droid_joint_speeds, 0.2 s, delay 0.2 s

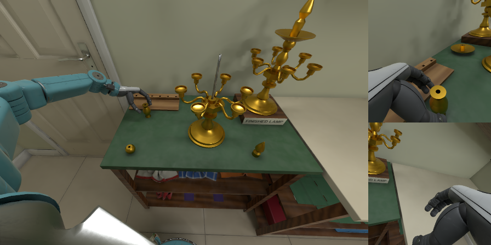R joints 126 76 -83 127 80 -95 75, 455 -332 295, 5 12 -99, 91 -41 0, 52, tips 15 13 124, 24 80 125, 6 80 125. L joints 86 71 -95 66 145 -47 -28, 560 437 56, -6 -57 -82, -99 10 0, 54, tips 15 -12 125, 24 -81 125, 6 -81 125. Torso joints 234. Base. Camera 172 34 488, 63 30 -72, 43 -90 0

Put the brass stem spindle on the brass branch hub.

[0.00, 0.00, 0.00, 0.00, 0.00, 0.00, 0.00, 0.46, 0.000, 0.000, 0.000, 0.000, 0.000, 0.000, 0.000, 0.000, 0.000, -0.03, 0.00, 0.00, 0.01, 0.01, 0.03, -0.01, 0.54, 0.000, -0.005, 0.000, 0.000, 0.000, 0.000, 0.000, 0.000, 0.000, 0.000, 0.000, 0.000, 0.00]
